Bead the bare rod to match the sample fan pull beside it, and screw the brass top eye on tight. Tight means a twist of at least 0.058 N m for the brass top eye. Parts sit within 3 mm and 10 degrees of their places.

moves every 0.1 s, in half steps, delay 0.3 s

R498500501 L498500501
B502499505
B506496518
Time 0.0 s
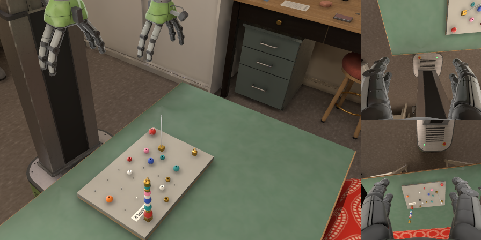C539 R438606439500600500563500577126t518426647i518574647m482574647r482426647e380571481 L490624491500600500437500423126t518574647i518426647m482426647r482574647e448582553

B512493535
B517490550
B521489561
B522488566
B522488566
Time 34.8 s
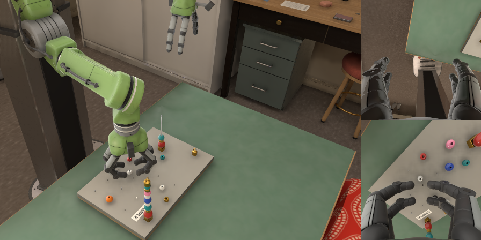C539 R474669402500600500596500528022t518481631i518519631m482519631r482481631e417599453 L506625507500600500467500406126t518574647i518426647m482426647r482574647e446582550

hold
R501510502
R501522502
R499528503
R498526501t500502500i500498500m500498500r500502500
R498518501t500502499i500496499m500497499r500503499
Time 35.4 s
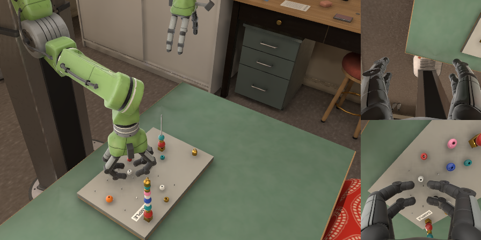C539 R474671402500600500596500528022t518481631i518519631m482519631r482481631e418600453 L506625507500600500466500406126t518574647i518426647m482426647r482574647e446582550

R498508501t500502500i500498500m500498500r500501500
Rt500501499i500497499m500497499r500503499
R498500501t500500501i500501500m500500501r500500501
Rt500502500i500497500m500498500r500502500
Rt500504500i500495500m500496500r500504500
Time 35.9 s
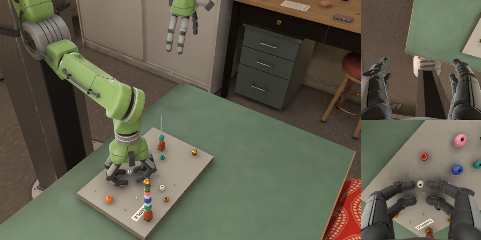C539 R475676402500600500596500528017t518483630i518516630m482516630r482484630e418600453 L506625507500600500466500406126t518574647i518426647m482426647r482574647e446582550

Rt500505500i500495500m500495500r500505500
Rt500504500i500495500m500495500r500505500
Rt500499500i500499500m500495500r500505500
Ri500500499m500495500r500505500
Ri500500499m500495500r500505500
Rm500495500r500505500
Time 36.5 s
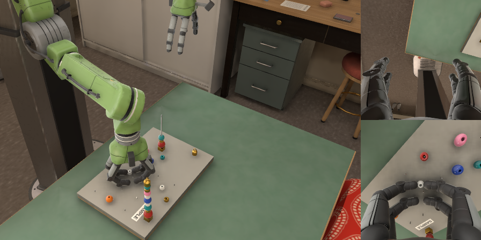C539 R475676402500600500596500528010t518487631i518513631m482511630r482489630e418600453 L506625507500600500467500406126t518574647i518426647m482426647r482574647e446582550

Rt500502499i500497499m500499499r500501499
Rt500505498i500494498m500496497r500503497
hold
Ri500494497r500504497
Rt500504499m500496498r500504498
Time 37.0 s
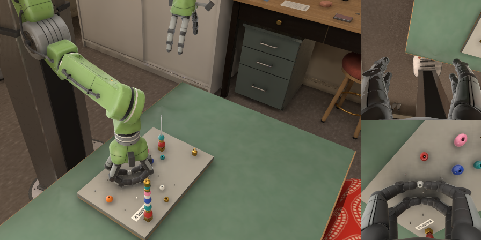C539 R475676402500600500596500528009t518486630i518512630m482507630r482493630e418600453 L506625507500600500466500406126t518574647i518426647m482426647r482574647e446582550

hold
hold
R498492501
R499482503
R501464506
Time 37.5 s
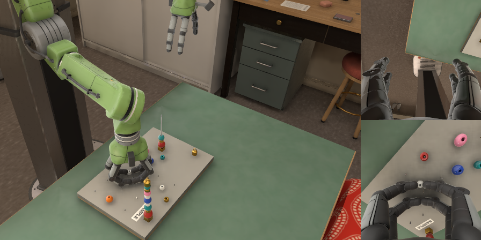C539 R475676402500600500596500528008t518488631i518511630m482506630r482494629e418600453 L506625507500600500466500406126t518574647i518426647m482426647r482574647e446582550

R506448510
R515430521
R525422536
R536416546
R542416552
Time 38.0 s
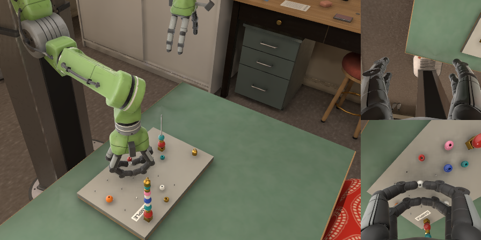C539 R476665404500600500596500528008t518488631i518511630m482506630r482494629e417599454 L506625507500600500466500406126t518574647i518426647m482426647r482574647e446582550

R545418557
R547422560
R542434556
R538448550
R529466539
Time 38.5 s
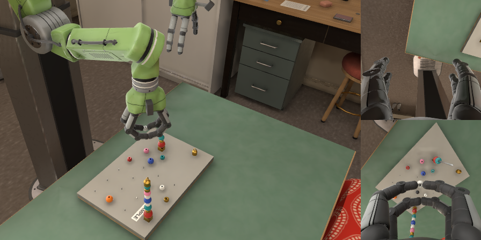C539 R487643418500600499596500528008t518488631i518511630m482506630r482494629e420595454 L506625507500600500466500406126t518574647i518426647m482426647r482574647e446582550

R520482528
R509494515
R503500505
hold
hold
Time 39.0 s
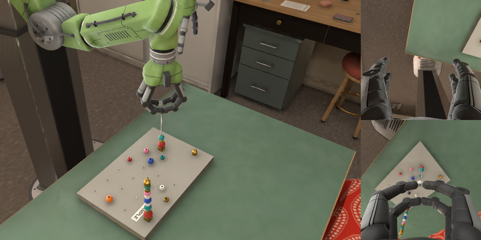C539 R494635427500600500596500528008t518488631i518511630m482506630r482494629e425593454 L506625507500600500466500406126t518574647i518426647m482426647r482574647e446582550

hold
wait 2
R498514501
R500530500
R499534498
R497528499
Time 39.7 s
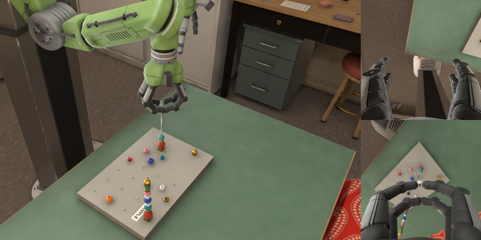C539 R495636427500600500596500528008t518488631i518511630m482506630r482494629e425594454 L506625507500600500466500406126t518574647i518426647m482426647r482574647e446582550

R498522501
R498520501
R498530501
R498540501
R498546501
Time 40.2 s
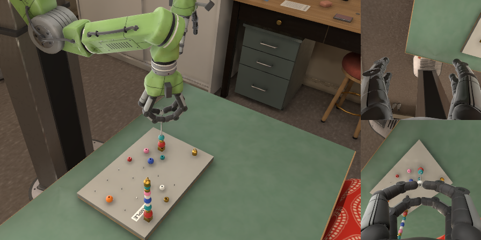C539 R495644427500600500596500528008t518488631i518511630m482506630r482494629e424596454 L506625507500600500466500406126t518574647i518426647m482426647r482574647e446582550

R498546501
R497546502
R498544501t500503498i500496498m500497498
R498532501t500501500i500498500m500499500r500501500
R497518499t500499500i500501500m500501500r500499500
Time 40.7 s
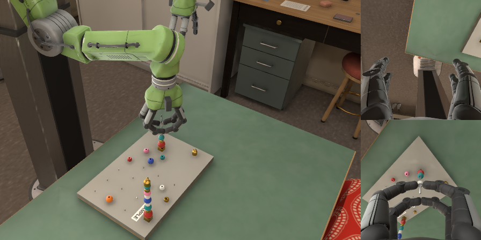C539 R495655427500600500596500528008t518488631i518511630m482506630r482494629e423598454 L506625507500600500466500406126t518574647i518426647m482426647r482574647e446582550

R497508499t500498500i500501500
R498504501t500498500i500502500m500502500r500498500
R498502501t500497500i500503500m500503500r500497500
Rt500495500i500506500m500508500r500492500
Rm500509500r500491500
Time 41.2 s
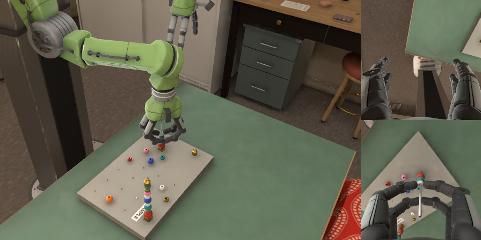C539 R495662427500600500596500528011t518486631i518513631m482507630r482492630e423599454 L506625507500600500466500406126t518574647i518426647m482426647r482574647e446582550

Rt500498500i500503500
Rm500505501r500496501
R498496501r500497501
R498484501t500498500i500503500m500504501r500496501
R498468501
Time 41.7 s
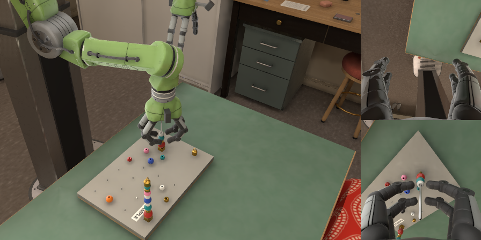C539 R495662427500600500596500528021t518481631i518518631m482516630r482484630e422599454 L506625507500600500466500406126t518574647i518426647m482426647r482574647e446582550

R498446501m500503500
R497430499
R495418492498506501500
R488422481498512501500
R479476466501518502500
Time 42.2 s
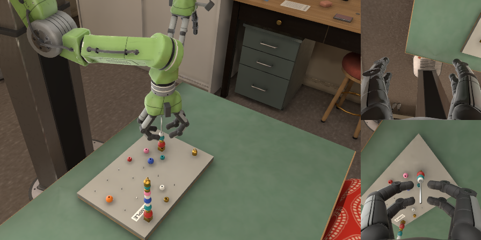C539 R494654427500600500596500528025t518480631i518521631m482521631r482480631e422598454 L506625507500600500466500406126t518574647i518426647m482426647r482574647e446582550

R472538454501524502500
R473576453501526502500
R477586460500522500500
R483580473499514498500
R488568484499510498500
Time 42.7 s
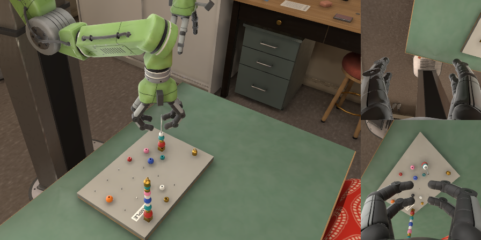C539 R490649419500600500599500513026t518480631i518521631m482521631r482479631e422598453 L506625507500600500466500406126t518574647i518426647m482426647r482574647e446582550

R492552491
R493536497497502499500
R497518499
R498506501
R498502501
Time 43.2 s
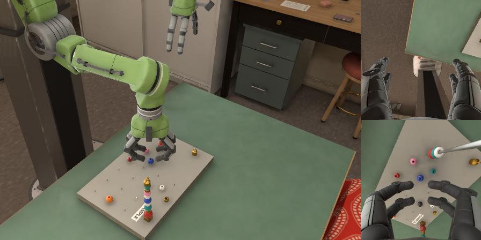C539 R487667413500600501600500502026t518480631i518521631m482521631r482479631e421600453 L506625507500600500467500406126t518574647i518426647m482426647r482574647e446582550

hold
hold
R498512501
R498524501
R498528501
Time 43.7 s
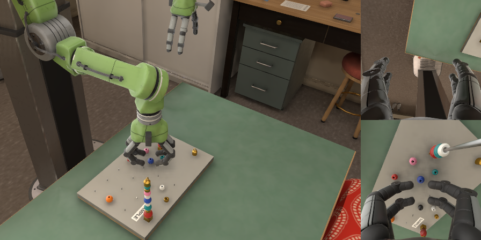C539 R487669413500600500600500502026t518480631i518521631m482521631r482479631e421601453 L506625507500600500466500406126t518574647i518426647m482426647r482574647e446582550

R500524500t500502500i500499500r500501500
R498518501i500498500m500498500r500502500
R498508501
hold
R498500501
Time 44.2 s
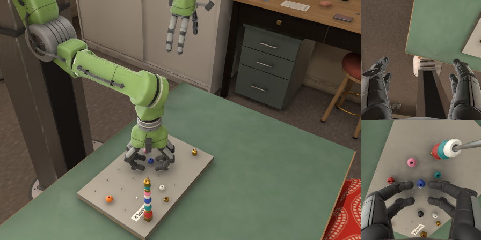C539 R487675413500600500600500502024t518480631i518521631m482521631r482480631e422601453 L506625507500600500466500406126t518574647i518426647m482426647r482574647e446582550

Rt500502500i500497500m500497500r500503500
Rt500504500i500495500m500495500r500505500
Ri500495500m500495500r500505500
Rt500504500i500495500m500495500r500505500
Rt500499500i500499500m500498500r500502500
Rt500501498i500496497m500497498r500503498
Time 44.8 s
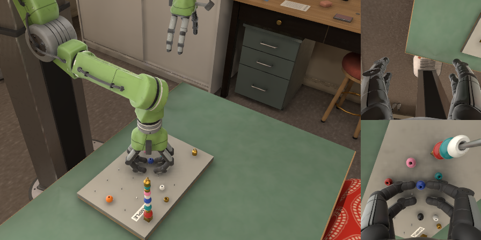C539 R487676413500600500600500502015t518484631i518516631m482516631r482485631e421601453 L506625507500600500466500406126t518574647i518426647m482426647r482574647e446582550

Rt500502497i500494496m500496497r500504497
Ri500495497
Rt500504499i500495499m500497499r500504499
Ri500495499m500498500
Rt500504499
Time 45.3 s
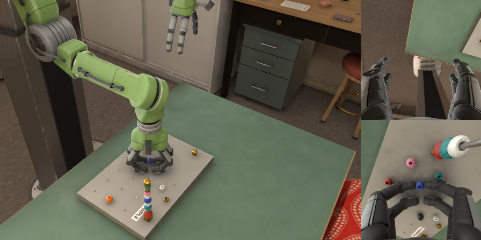C539 R487676413500600500600500502013t518485630i518513630m482511628r482490628e421601453 L506625507500600500466500406126t518574647i518426647m482426647r482574647e446582550

R498498501i500494498
R498492501
R498484501
R500470500
R501452502
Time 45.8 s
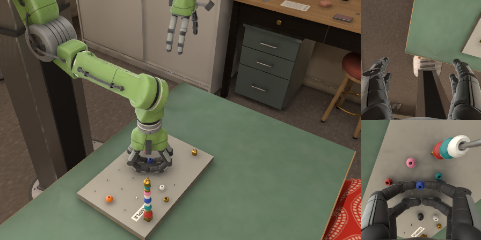C539 R486676413500600500600500502012t518485631i518513631m482509628r482492628e421601453 L506625507500600500466500406126t518574647i518426647m482426647r482574647e446582550

R500434504
R502422511
R507414519
R512412528
R517414534
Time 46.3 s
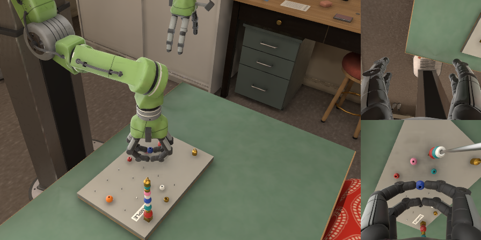C539 R487661414500600499600500502012t518485631i518513631m482509628r482492628e420600454 L506625507500600500466500406126t518574647i518426647m482426647r482574647e446582550

R520416539
R517428539
R515442535
R512462528
R508478521
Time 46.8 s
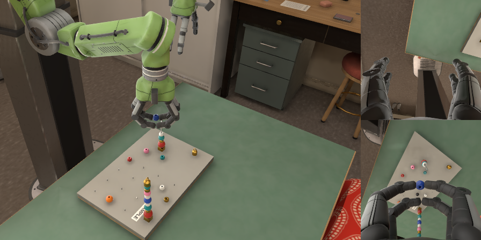C539 R491639423501600499600499502012t518485631i518513631m482509628r482492628e423596454 L506625507500600500466500406126t518574647i518426647m482426647r482574647e446582550

R503492512
hold
hold
R498500501
hold
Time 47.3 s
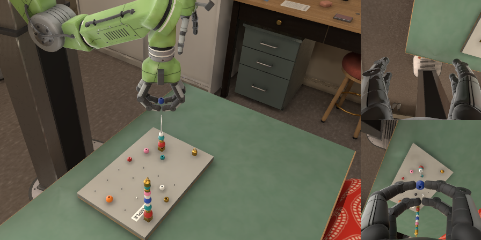C539 R493634427500600499600500502012t518485631i518513631m482509628r482492628e424594454 L506625507500600500466500406126t518574647i518426647m482426647r482574647e446582550

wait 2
R500518500
R501536502
R501538502
R500534500
R498526501i500494497m500499500
R496524500
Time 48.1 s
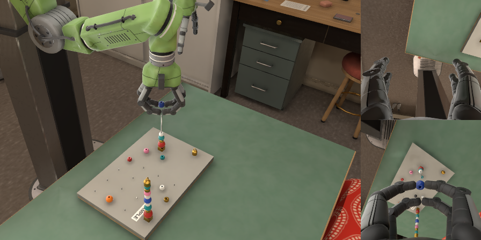C539 R494639427500600500600500502012t518485631i518513631m482509628r482492628e424596454 L506625507500600500466500406126t518574647i518426647m482426647r482574647e446582550

R498534501
R498548501
R498556501
R498556501t500503499i500495497
R498538501t500501500i500498499
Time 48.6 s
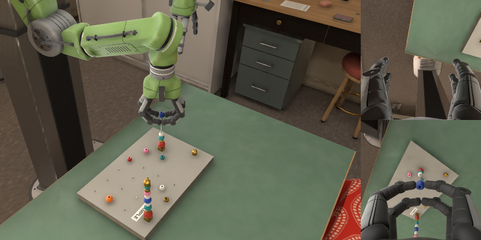C539 R494648427500600500600500502012t518485631i518513631m482508628r482492628e423599454 L506625507500600500466500406126t518574647i518426647m482426647r482574647e446582550

R498520501t500499500i500501500m500501500r500499500
R498508501m500502500r500498500
R498504501t500498499i500502500m500503500r500497500
R498502501t500497499i500503500m500503500r500497500
Rt500494501i500506500m500508501r500492501
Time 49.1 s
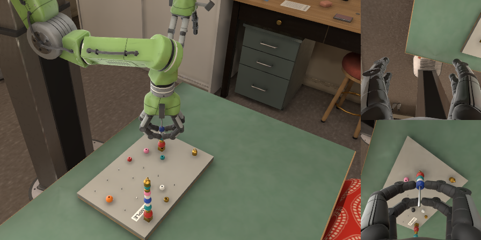C539 R494659427500600500600500502014t518484631i518514631m482508628r482492628e422600455 L506625507500600500466500406126t518574647i518426647m482426647r482574647e446582550

Rt500496500m500508501r500491501
Rt500499500i500503500m500508502r500492502
Ri500501499
R498496501t500502500i500499499m500502501r500499501
R498484501
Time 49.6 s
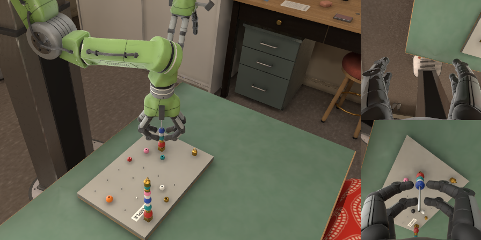C539 R494660427500600500600500502025t518479631i518520631m482516629r482484629e422600455 L506625507500600500466500406126t518574647i518426647m482426647r482574647e446582550

R499472498500502500500t500501500i500499500
R497470483498510501500
R496476467497518499500
R497486453496526500500
R497496443494532501500
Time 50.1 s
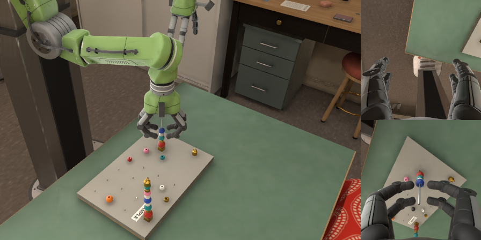C539 R494656427500600499600500501023t518481631i518519630m482519630r482481630e422600454 L506625507500600500466500406126t518574647i518426647m482426647r482574647e446582550

R497506438492534503500r500499500
R497510438492534503500
R498512440492534503500
R496516441492534503500
R496522441492534503500
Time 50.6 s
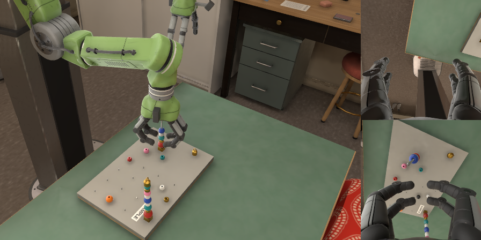C539 R493655412498600495597501474022t518481631i518519631m482519630r482481630e427599450 L506625507500600500467500406126t518574647i518426647m482426647r482574647e446582550

R497528443492534503500
R497532450494530501500
R498536459494522501500
R499534475496514500500
R498526489497508499500
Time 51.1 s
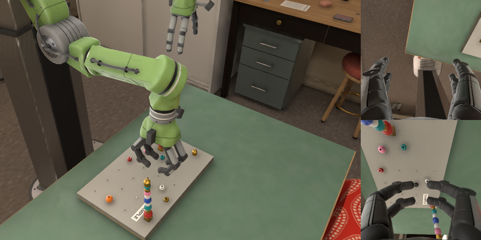C539 R493661396493599491584501445022t518481631i518519631m482519630r482481630e433598444 L506625507500600500466500406126t518574647i518426647m482426647r482574647e446582551

R498514497
R497506499
hold
hold
hold
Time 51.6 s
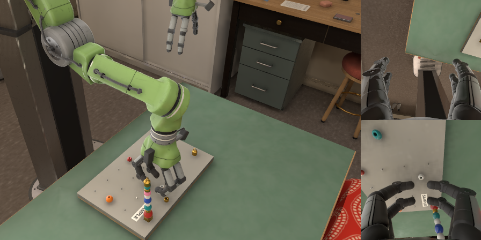C539 R493668391491599489578500437022t518481631i518519631m482519630r482481630e435597442 L506625507500600500466500406126t518574647i518426647m482426647r482574647e446582551

R501510502
R501522502
R501528502
R501526502t500502500i500498500m500498500r500502500
R498518501t500502499i500497499m500497499r500503499
